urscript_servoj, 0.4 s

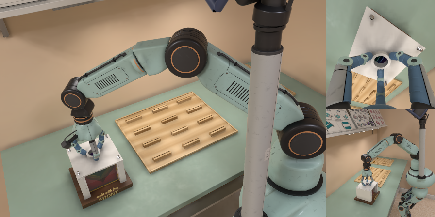R joints -51 45 69 -7 60 55, 376 488 155, 0 0 -100, 100 -1 0, 45, tips 0 -30 146, 26 15 146, -27 16 146. Torso joints 273. Base. Camera -340 584 876, 69 -37 -62, -49 -87 -4
servoj([-0.8973, 0.7941, 1.2128, -0.1261, 1.0454, 0.9606])
rq_move(174)
set_thumb([0.000, -0.030, 0.146])
set_index([0.026, 0.015, 0.146])
set_middle([-0.027, 0.016, 0.146])
set_torso([0.273])
set_base([0.000, 0.000, 0.0000])

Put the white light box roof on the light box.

servoj([-0.8698, 0.6974, 1.2585, -0.1193, 1.0915, 0.8917])
rq_move(161)
set_thumb([0.000, -0.035, 0.146])
set_index([0.030, 0.017, 0.146])
set_middle([-0.031, 0.017, 0.146])
